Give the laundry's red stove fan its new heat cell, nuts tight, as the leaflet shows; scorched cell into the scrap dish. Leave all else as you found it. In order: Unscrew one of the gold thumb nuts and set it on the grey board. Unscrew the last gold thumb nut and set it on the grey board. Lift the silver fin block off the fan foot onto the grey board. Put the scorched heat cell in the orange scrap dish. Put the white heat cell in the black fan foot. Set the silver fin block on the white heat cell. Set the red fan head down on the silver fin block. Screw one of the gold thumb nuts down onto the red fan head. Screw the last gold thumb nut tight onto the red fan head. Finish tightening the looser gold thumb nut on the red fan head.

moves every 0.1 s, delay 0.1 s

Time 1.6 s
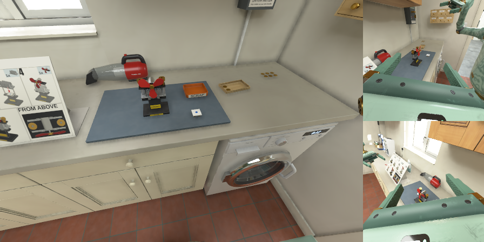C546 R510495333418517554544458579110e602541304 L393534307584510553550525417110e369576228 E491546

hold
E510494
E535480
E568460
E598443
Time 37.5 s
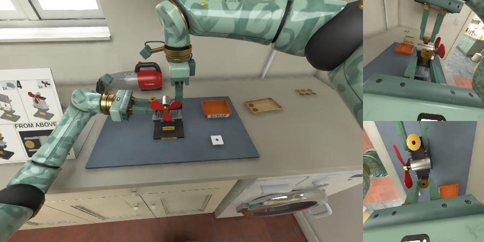C546 R496568344500600500480500598024e560515310 L476575343599514507507500400031e401591273 E495546

R501500499499438500500
R501500499499439499500
R501500499500439499500
R501500499499441499500
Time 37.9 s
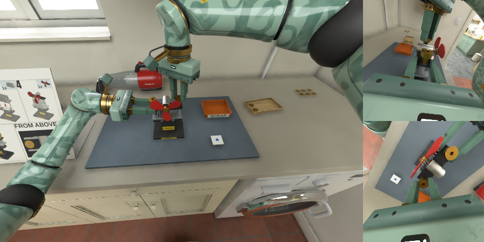C546 R496568344500600500411500546024e560513310 L476575343599514507507500400031e401591273 E495546

R501499499499454499500
R501497499500469499500
R500497500500484500500
R500498499500495500500
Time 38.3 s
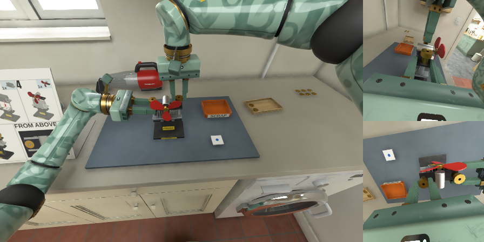C546 R496568344500600500401500484024e559512309 L476575343599514507507500400031e401591273 E495546

R500499499
hold
hold
hold
R501484500
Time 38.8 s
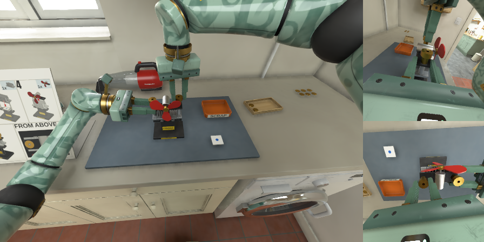C546 R496567344500600500403500475024e559511309 L476575343599514507507500400031e401591273 E495546

R504472500
R519477501500502500500
R535491503500504500500
R546504506500505500500 L501499499
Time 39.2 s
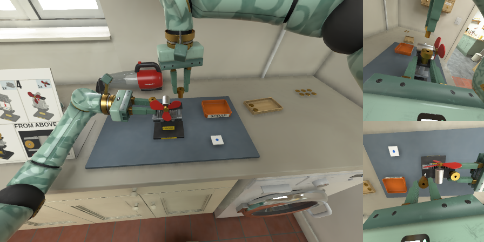C546 R499560344500600500403500476024e561507307 L476575343599514507507500400031e402591273 E495546

R550512506500505500500
R550516505499506499500
R549517505500506499500
R546521505500505500500
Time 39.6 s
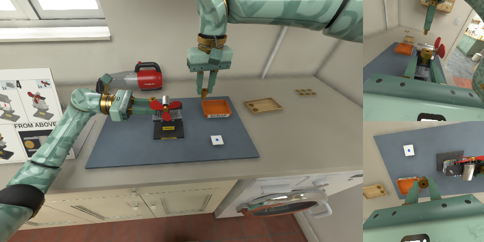C546 R519564347500600500401500484024e578509305 L476575343599514507507500400031e401591273 E495546

R542526504500505500500
R534533503500504500500
R525538502500503499500
R514541501
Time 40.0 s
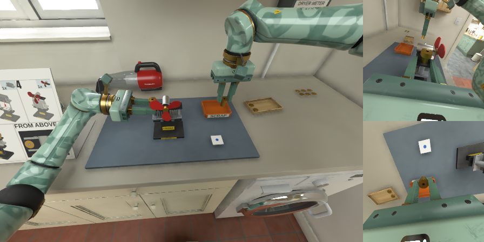C546 R536575349499600500400499491024e592515302 L476575343599514507507500400031e401591273 E495546

R506542500
R502542499
R501538499
R500528499
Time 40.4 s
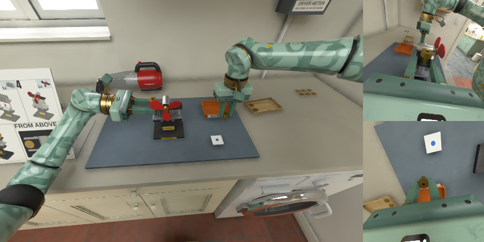C546 R540593349501600500400501492024e594525303 L476575343599514507507500400031e401591273 E495546

R500518499
R500509499
R500503499
hold
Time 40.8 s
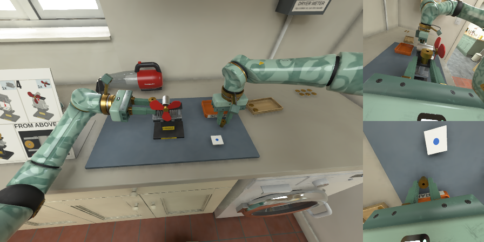C546 R540602349500600500400500492024e594529304 L476575343599514507507500400031e401591273 E495546

hold
R500500500
hold
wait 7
R500500499500500500511
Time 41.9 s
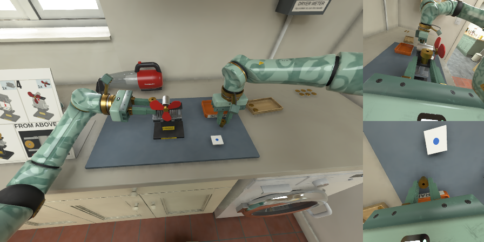C546 R540602349500600500400500492024e594529305 L476575343599514507507500400031e401591273 E495546

hold
R500499500
hold
R500493499
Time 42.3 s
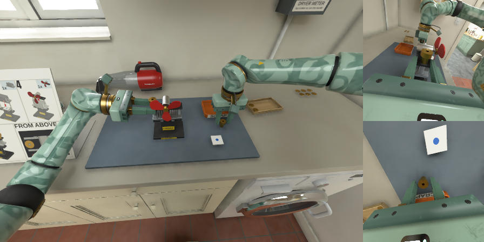C546 R540602349500600500400500492035e594529305 L476575343599514507507500400031e401591273 E495546

R500483499
R497471499500510501500
R492462498500525500500
R487459497500540500497
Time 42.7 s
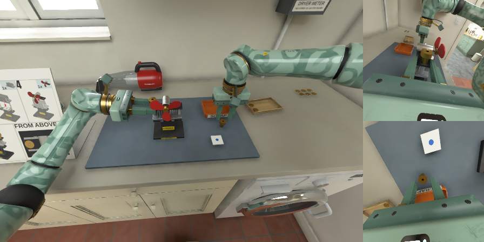C546 R539593349500600500400500503035e594526304 L476575343599514507507500400031e401591273 E495546

R483461497500550500500
R481463497500555500500
R481464497500556500500
R480465497501557500500
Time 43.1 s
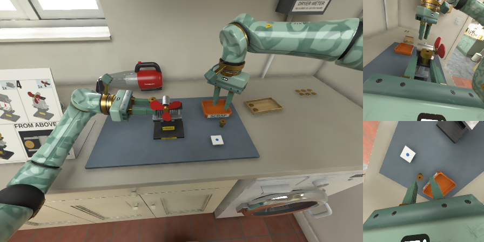C546 R532577348500600500427500569032e590519304 L476575343599514507507500400031e401591273 E495546

R479467497501557500500
R476471496500557500500
R473475496500557500500
R469479496500557500500
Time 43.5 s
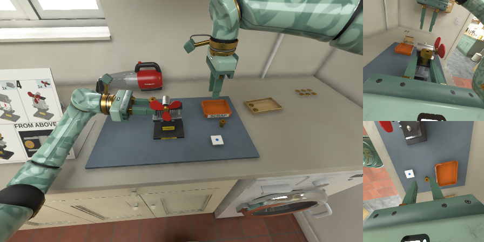C546 R523564347500600500502500600032e583514305 L476575343599514507507500400031e401591273 E495546

R466484496501557500500
R463489496501557500500
R459493495501557500500
R457497495501556500500
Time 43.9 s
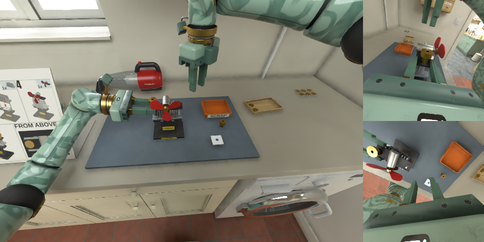C546 R508558346500600500575500566032e571511308 L476575343599514507507500400031e401591273 E495546

R456498495501557500500
R456499495500556501500
R456498495501557501500
R458500495501557500500e458510498
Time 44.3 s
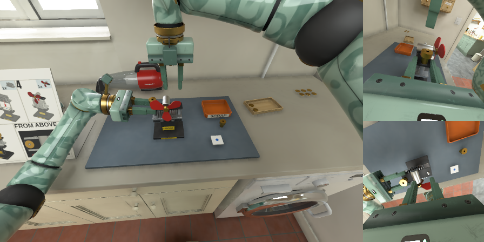C546 R489557344500600499599500489032e554513309 L476575343599514507507500400031e401591273 E495546

R461503495501557500500
R471510496501553500500
R486516498501545500500
R496516499501532501500
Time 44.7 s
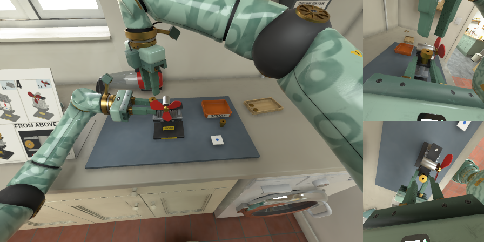C546 R475560342501600500562499421032e538517308 L476575343599514507507500400031e402591273 E495546

R500508500500515501500
hold
R500499499500500500500
R500500499
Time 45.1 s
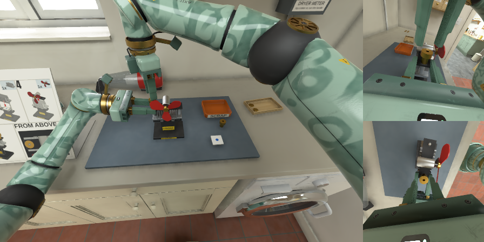C546 R474563342500600500544500410032e537521309 L476575343599514507507500400031e401591273 E495546

hold
R501502499
R500507499
R500511499
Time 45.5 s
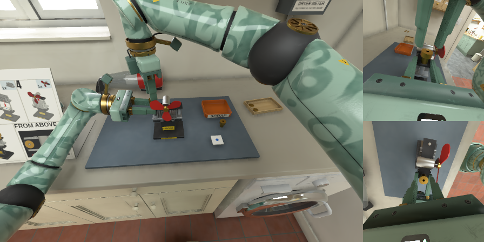C546 R474564342500600500544500410032e537521309 L476575343599514507507500400031e401591273 E495546

R500512498
R500509498
R500504499
R500501500500500500468
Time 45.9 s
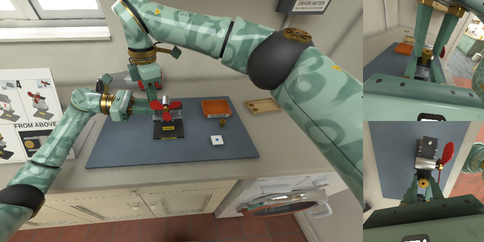C546 R474569342500600500544500410032e538524310 L476575343599514507507500400031e401591273 E495546

hold
hold
hold
R500500499500491500500
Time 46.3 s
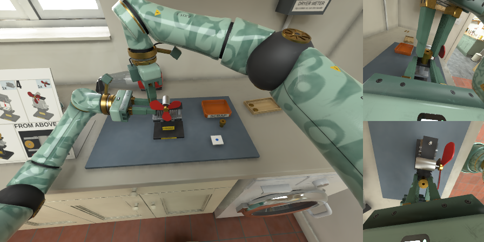C546 R474569342500600500544500410023e538524310 L476575343599514507507500400031e401591273 E495546

R500500499500475500500
R500500499500459500500
R501500499500446500500
R501500499500440500500
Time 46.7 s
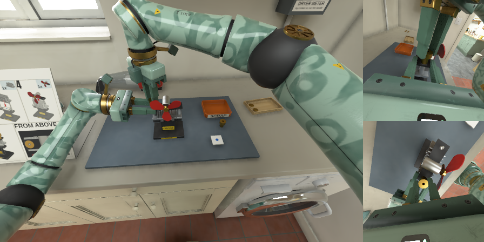C546 R474569342500600500577500436023e538523310 L476575343599514507508500400031e401591273 E495546

R500500499500438500500
R500500499500439500500
R500500499500439500500
R500500499499438499500
